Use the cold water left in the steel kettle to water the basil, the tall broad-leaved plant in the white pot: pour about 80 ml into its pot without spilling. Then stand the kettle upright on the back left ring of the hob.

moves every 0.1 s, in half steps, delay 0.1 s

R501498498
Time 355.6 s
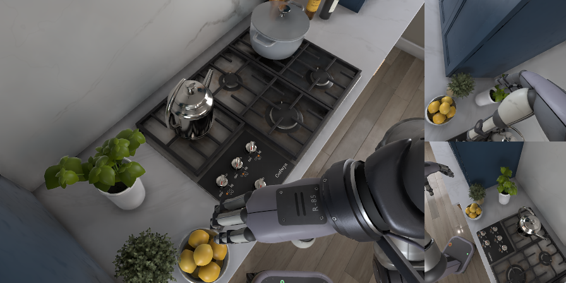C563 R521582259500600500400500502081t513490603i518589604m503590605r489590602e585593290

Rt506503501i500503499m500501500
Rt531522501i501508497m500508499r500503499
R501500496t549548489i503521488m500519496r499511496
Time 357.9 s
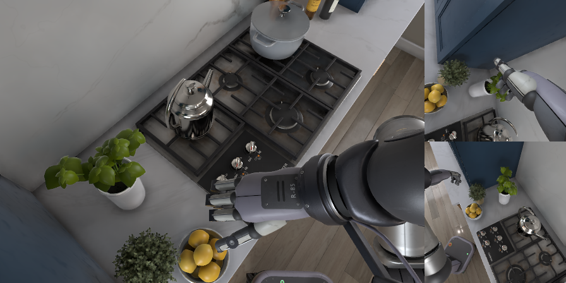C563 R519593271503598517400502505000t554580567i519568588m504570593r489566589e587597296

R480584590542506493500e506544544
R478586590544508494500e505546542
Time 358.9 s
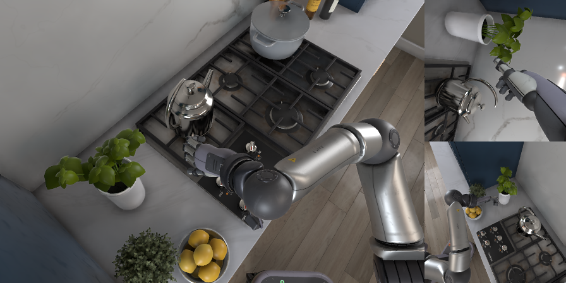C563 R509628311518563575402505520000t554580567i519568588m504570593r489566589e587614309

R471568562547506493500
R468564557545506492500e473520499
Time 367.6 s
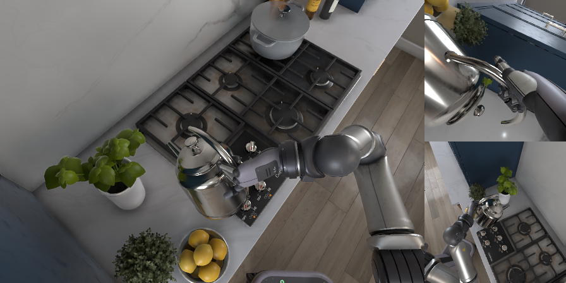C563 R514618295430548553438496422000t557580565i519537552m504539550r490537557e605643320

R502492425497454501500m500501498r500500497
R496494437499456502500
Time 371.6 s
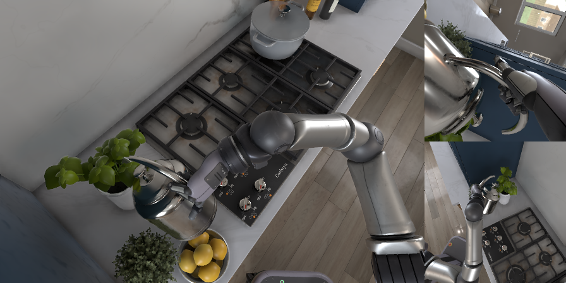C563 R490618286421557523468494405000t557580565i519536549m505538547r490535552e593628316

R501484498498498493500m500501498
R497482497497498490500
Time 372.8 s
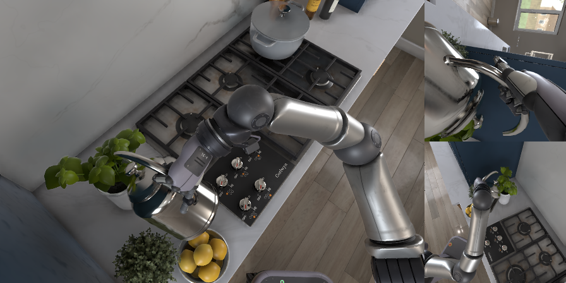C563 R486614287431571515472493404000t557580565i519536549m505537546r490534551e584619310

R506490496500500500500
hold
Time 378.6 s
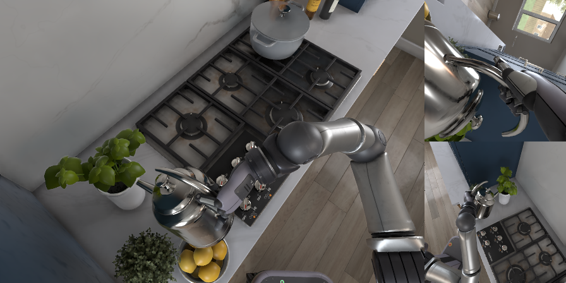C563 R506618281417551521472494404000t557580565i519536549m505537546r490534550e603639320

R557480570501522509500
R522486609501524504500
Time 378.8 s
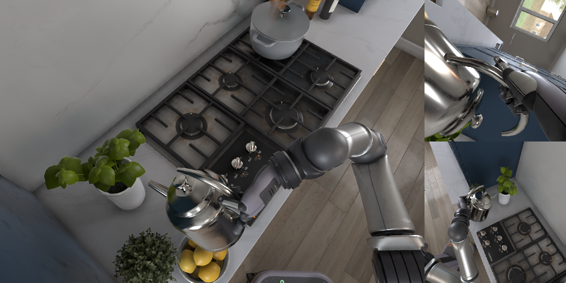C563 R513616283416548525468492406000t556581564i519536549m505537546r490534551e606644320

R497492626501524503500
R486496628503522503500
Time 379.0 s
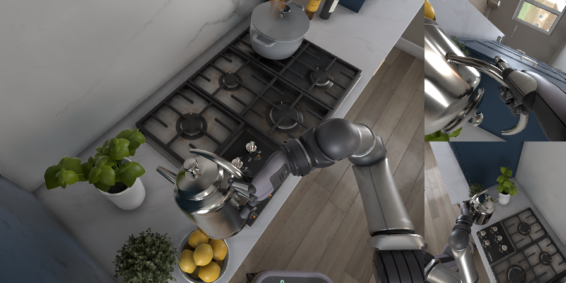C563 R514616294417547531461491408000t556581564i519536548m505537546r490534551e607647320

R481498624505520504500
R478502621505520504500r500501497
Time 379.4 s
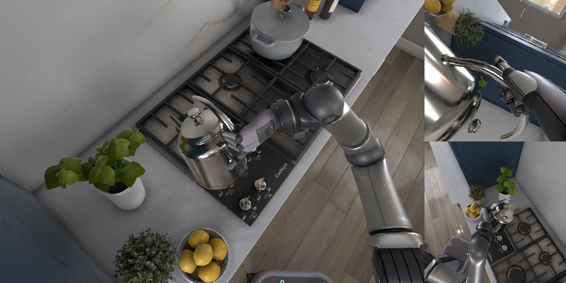C563 R510617318421546542450492414000t556581564i519536548m505537546r490534550e608648320

R466516617507522504500
R465522617508522507500
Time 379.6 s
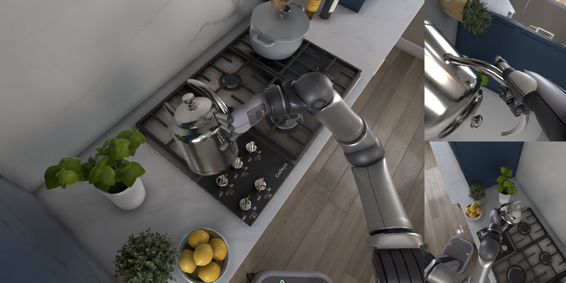C563 R507619330424545547444492417000t556581564i519536548m505537546r490534550e607647320

R463524614508522507500
R462532612509524510500
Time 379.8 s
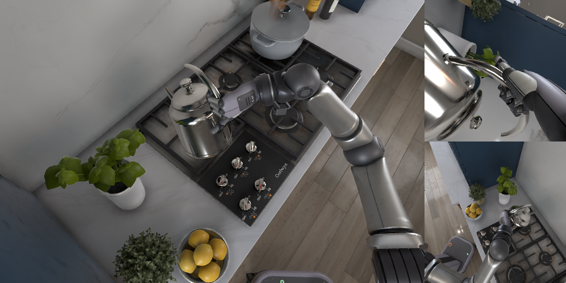C563 R504622341427543553439492421000t556581564i519536548m505537546r490534550e606645320

R463540602513524511500
R473560580520522515500
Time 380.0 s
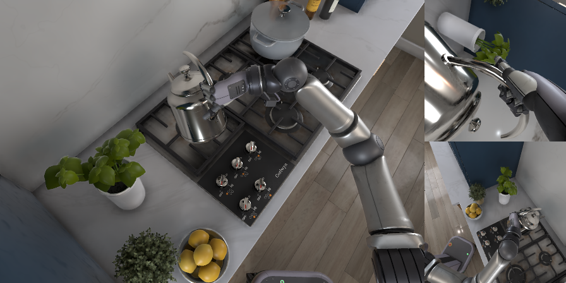C563 R500626352430541559433492426000t556581564i519536548m505537546r490534550e604644320

R487576551527520520500
R508580509530512523500
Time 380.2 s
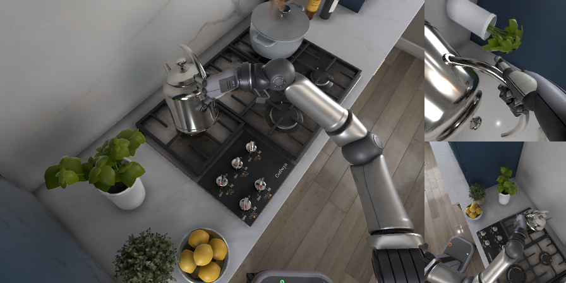C563 R497632360433534566429493430000t556581564i519536548m505537546r490534550e605647320

R524570474530506523500e557574494
R529550457529500520500e558562490
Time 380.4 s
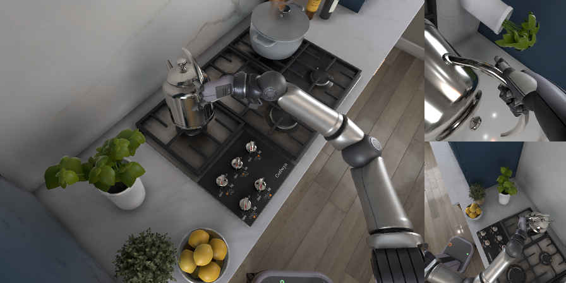C563 R498640362434524571426495433000t556581564i519536548m505537546r490534550e610654320

R527536458526500517500
R520526465521498513500
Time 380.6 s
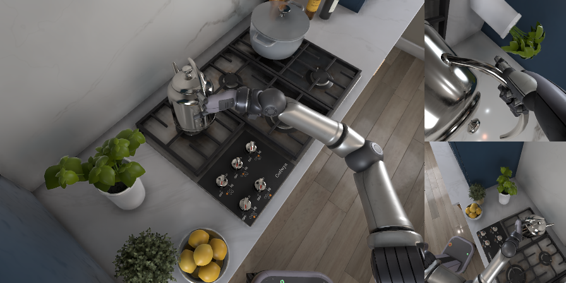C563 R501645359433515572426496433000t556581564i519536548m505537546r490534550e615658319

R516522472515498511500
R515518475512500508500
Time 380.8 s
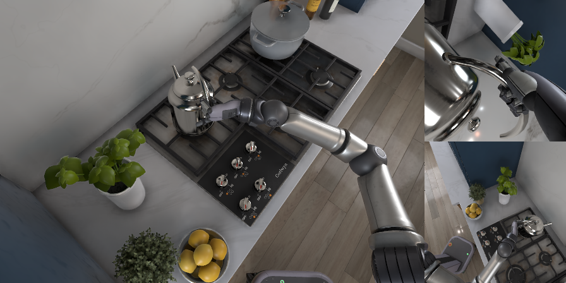C563 R502648356432509573427496432000t556581564i519536548m505537546r490534550e618661318

R514516477512500508500
R513512481511500506500
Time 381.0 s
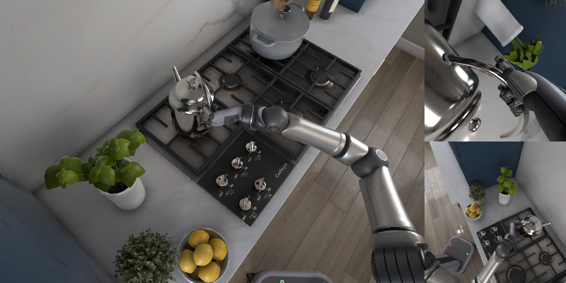C563 R503650354432506573427497432000t556581564i519536548m505537546r490534550e620663317

R509508486
R505502491506500502500
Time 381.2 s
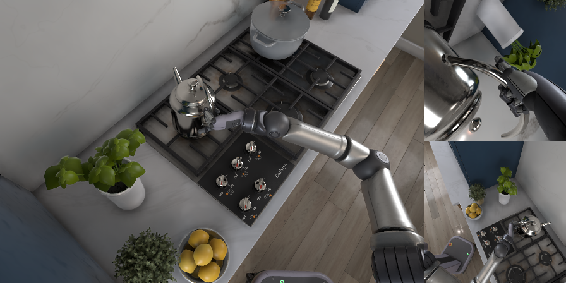C563 R504651353432503573427497432000t556581564i519536548m505537546r490534550e621664317

R502500494
hold
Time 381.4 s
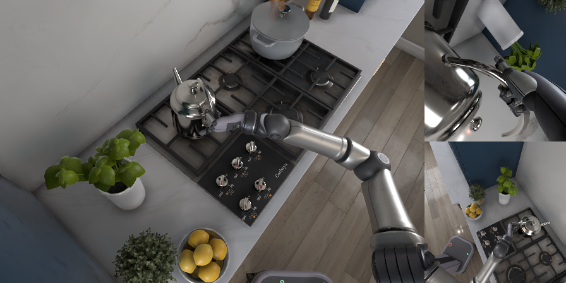C563 R504651353432502573427498432000t556581564i519536548m505537546r490534550e621664317

hold
R501494496502500501500
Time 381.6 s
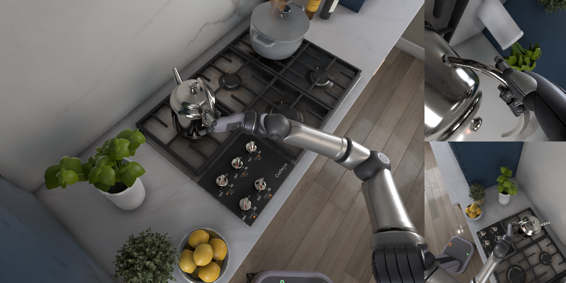C563 R504652353432502573427498432000t556581565i519536548m505537546r490534550e621664317

hold
hold
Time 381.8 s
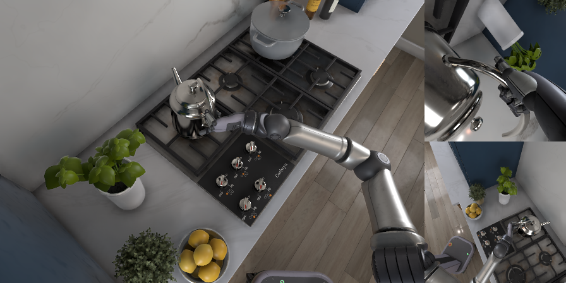C563 R504652353432502573427498432000t556581565i519536548m505537546r490534550e621664317

hold
R501494496502500501500
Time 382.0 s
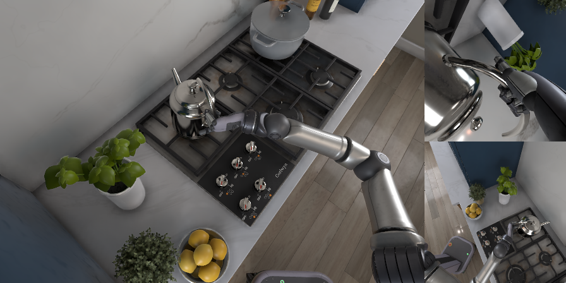C563 R504652353432503573427498432000t556581565i519536548m505537546r490534550e621664317

hold
hold
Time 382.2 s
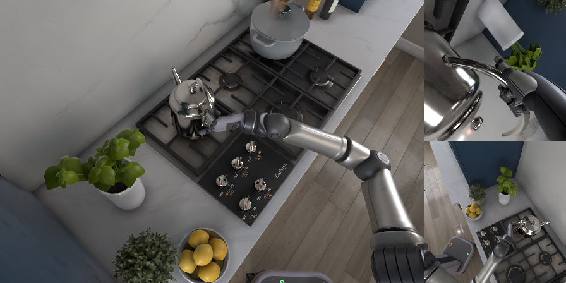C563 R504652353432503573427498432000t556581565i519536548m505537546r490534549e621664317

hold
Ri500501498m500501498
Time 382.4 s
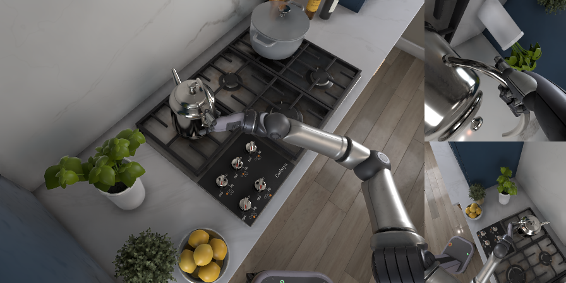C563 R504652353432503573427498432000t556581565i519536548m505537546r490534549e621664317

R501496496i500500502m500499503r500500502
Ri500504520m500501522r500505520
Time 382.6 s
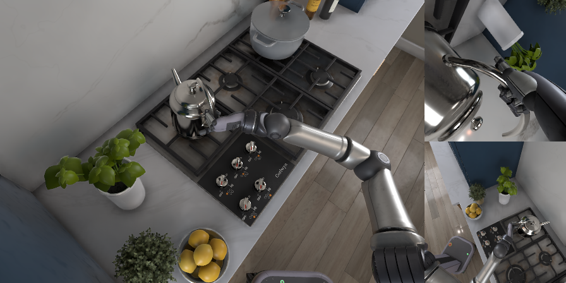C563 R504652353432503573427498432000t556581565i519536548m505537545r490534549e621664317

R501496496500500500500i500522537m499519542r499522535
R499498496500500500500i501532535m499535543r499531534
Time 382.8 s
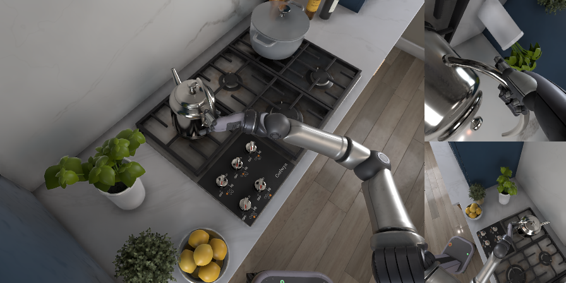C563 R505651353432502573427498432000t555580566i519535559m505534557r490534560e621664317

Ri501530521m499535527r498532521
Rt499500501i501516506m500521509r499516507
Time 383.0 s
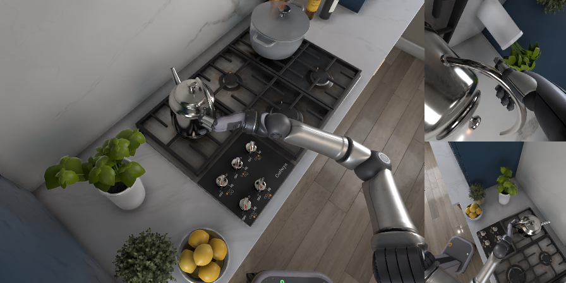C563 R505651353432502573427498432000t555580566i519557585m504557589r490556586e621664317

Ri500506501m500508501r500506501
Rt499500501
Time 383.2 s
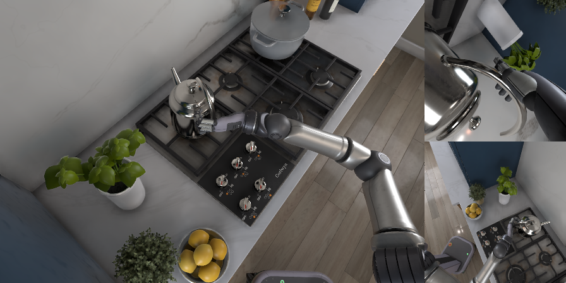C563 R505651353432502573427498432000t554580567i519566588m504569593r489566589e621664317

R502500494
R504502489501500503500
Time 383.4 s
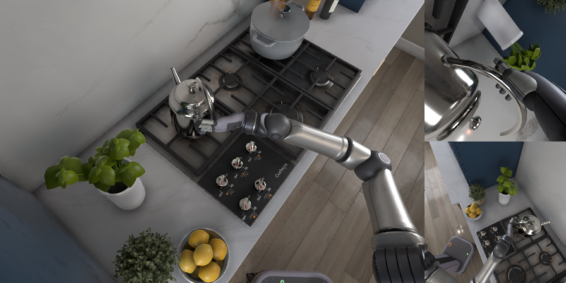C563 R505651353432503573427498432000t554580567i519567588m504571593r489566589e621664317

R510502478
R517502468501500503500
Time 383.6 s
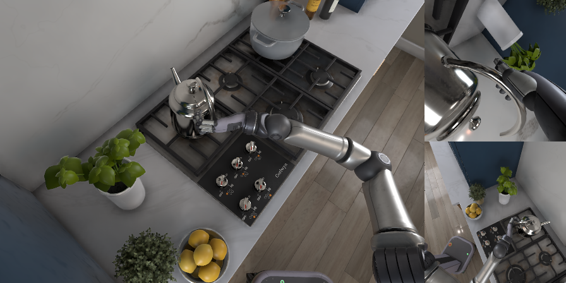C563 R505652352432502573427498432000t554580567i519568588m504571593r489566589e622665316

R527498457r500499500
R537496447
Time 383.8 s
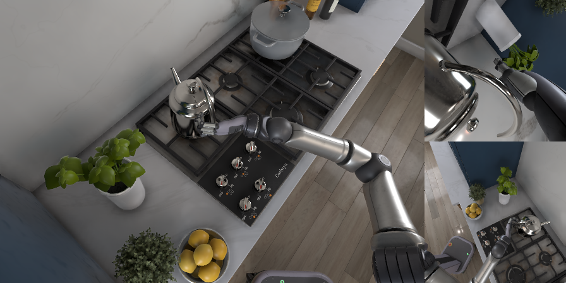C563 R507652349432501573427497432000t554580568i519568588m504571593r489566589e624668315

R550486445
R561470451t500500499
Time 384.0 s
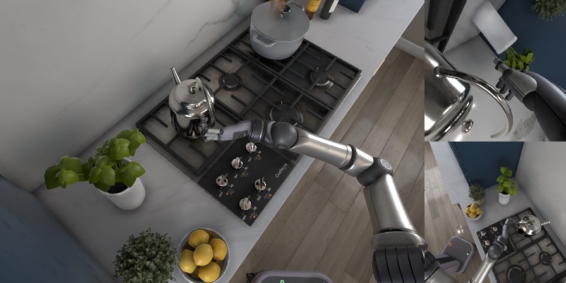C563 R510652344432501573427497432000t554580568i519568588m504571593r489566589e627672312

R563454469
R557440488
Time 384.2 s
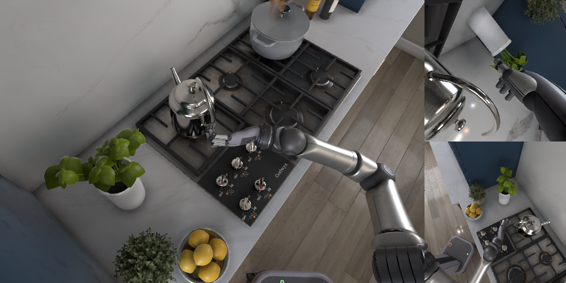C563 R516649340432501573427497432000t553580567i519568588m504571593r489566589e631674310

R544438502t501500500e514496496
R531444508
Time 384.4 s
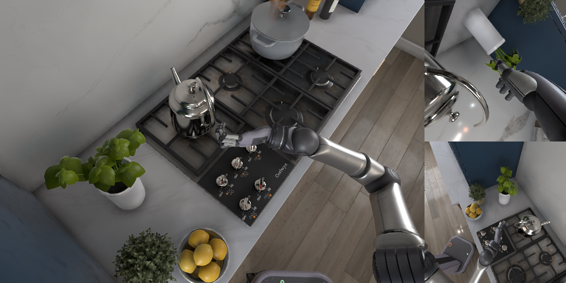C563 R522643339432501573427497432000t553580567i519568588m504571593r489566589e633673310

R522458510
R515470507
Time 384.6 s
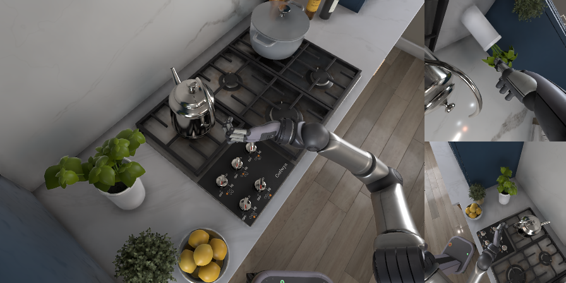C563 R524639340431501573427497432000t554580567i519568588m504571593r489566589e633673310

R507482504
hold
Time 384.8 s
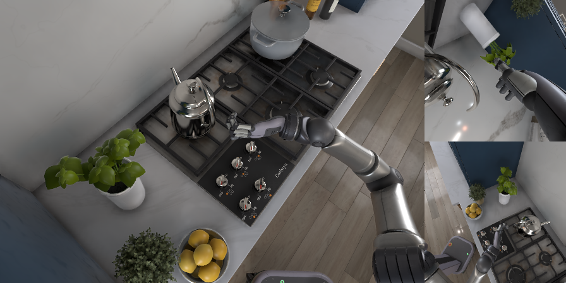C563 R526636341432501573427497432000t554580567i519568588m504571593r489566589e633673310

hold
hold
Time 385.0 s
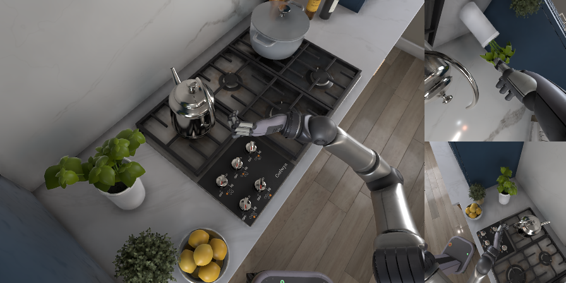C563 R526636342432501573427497432000t554580567i519568588m504571593r489566589e633672310

hold
hold
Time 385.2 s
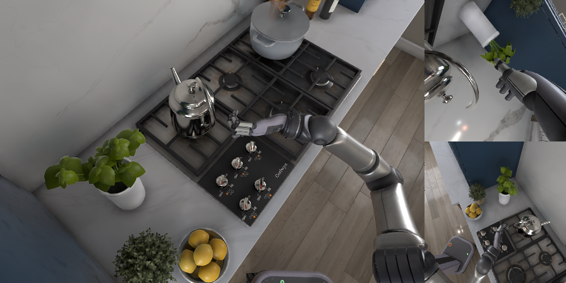C563 R526636342432501573427497432000t554580567i519568588m504571593r489566589e633672310

R497500497
R494500498
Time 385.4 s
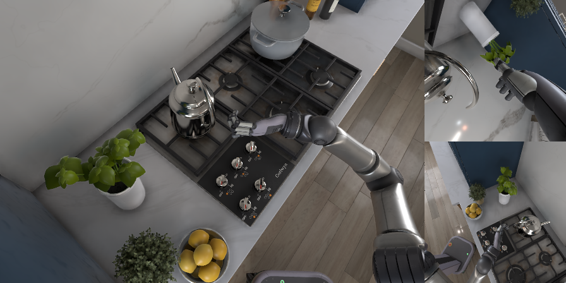C563 R526636342432501573427497432000t554580567i519568588m504571593r489566589e633672310

R494500498
hold
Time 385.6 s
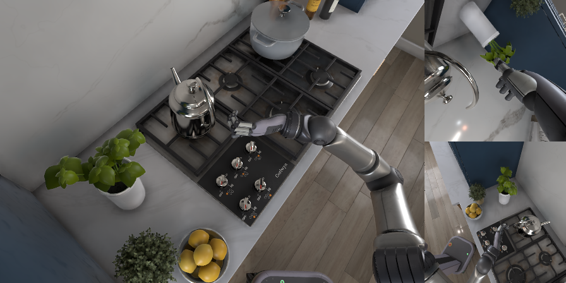C563 R525636342432501573427497432000t554580567i519568588m504571593r489566589e633672310

hold
hold
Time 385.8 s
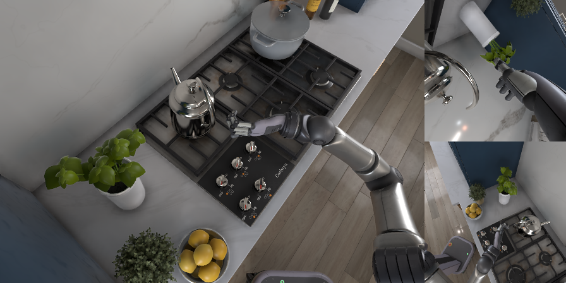C563 R525636342432501573427497432000t554580567i519568588m504571593r489566589e633672310

hold
hold
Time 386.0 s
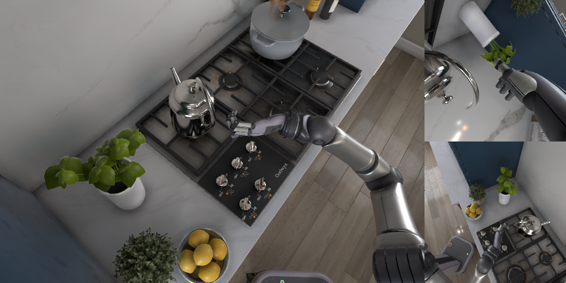C563 R525636342432501573427497432000t554580567i519568588m504571593r489566589e633672310

hold
hold
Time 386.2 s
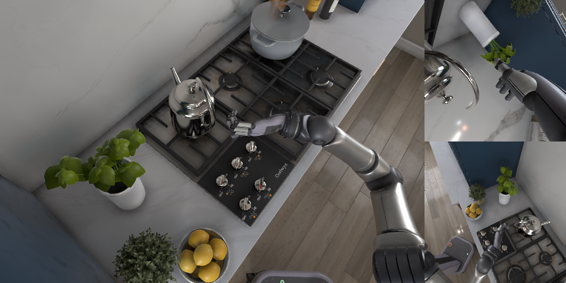C563 R525636342432501573427497432000t554580567i519568588m504571593r489566589e633672310

hold
hold
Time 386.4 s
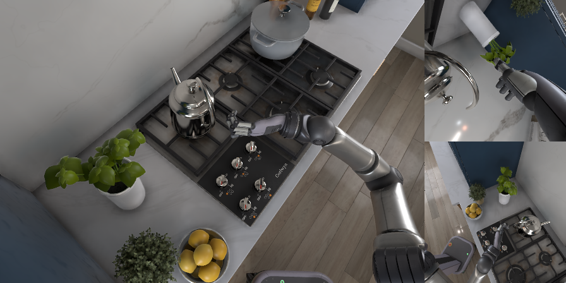C563 R525636342432501573427497432000t554580567i519568588m504571593r489566589e633672310

hold
hold
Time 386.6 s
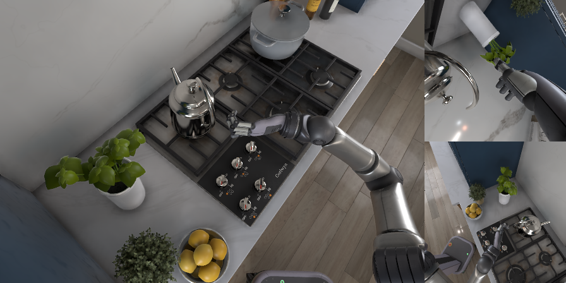C563 R525636342432501573427497432000t554580567i519568588m504571593r489566589e633672310

hold
hold
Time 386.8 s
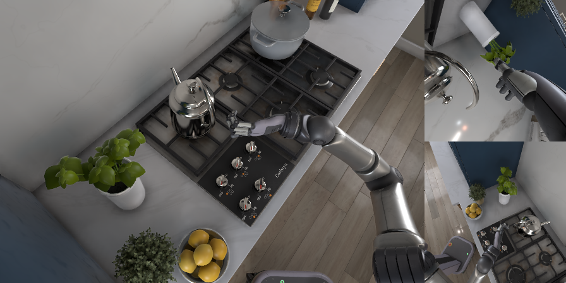C563 R525636342432501573427497432000t554580567i519568588m504571593r489566589e633672310

hold
hold
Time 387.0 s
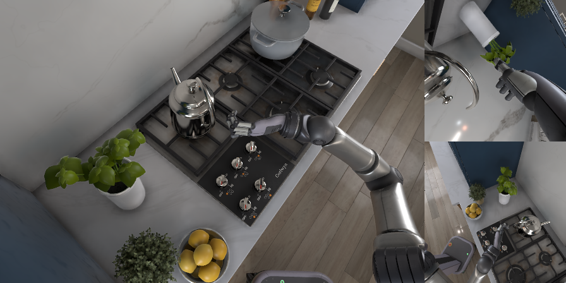C563 R525636342432501573427497432000t554580567i519568588m504571593r489566589e633672310

done
